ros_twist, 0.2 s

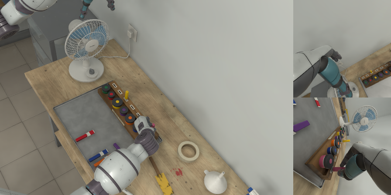R 893 -291 102, 70 2 -71, 5 100 8, 2, tips 23 41 154, 24 74 156, 9 55 85. L 817 92 580, 0 0 -100, -100 0 0, 119, tips 21 14 152, 30 -130 154, 6 -130 154. Base. Camera 283 -814 1371, 44 43 -79, 79 -60 12

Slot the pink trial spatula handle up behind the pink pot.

right_twist: {linear: {x: 0.000, y: 0.000, z: 0.000}, angular: {x: 0.00, y: 0.00, z: 0.00}}
right_gripper: {position: 0.004}
right_thumb: {thumb_x: -0.003, thumb_y: -0.023, thumb_z: 0.003}
right_index: {index_x: -0.003, index_y: 0.023, index_z: 0.003}
right_middle: {middle_x: 0.000, middle_y: 0.000, middle_z: -0.005}
left_twist: {linear: {x: 0.000, y: 0.000, z: 0.000}, angular: {x: 0.00, y: 0.00, z: 0.00}}
left_gripper: {position: 0.119}
left_thumb: {thumb_x: 0.000, thumb_y: 0.000, thumb_z: 0.000}
left_index: {index_x: 0.000, index_y: 0.000, index_z: 0.000}
left_middle: {middle_x: 0.000, middle_y: 0.000, middle_z: 0.000}
cmd_vel: {linear: {x: 0.000, y: 0.000}, angular: {z: 0.00}}
